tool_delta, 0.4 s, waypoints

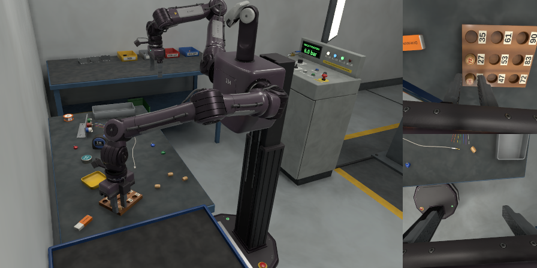R -202 498 1543, 0 100 0, -43 0 90, 110. L -243 748 834, 0 100 0, 57 0 82, 27. Base. Camera 775, 2 48 88, 100 -5 0

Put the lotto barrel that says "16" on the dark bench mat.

R500500500500500500500 L500500500500500500473 B500500500
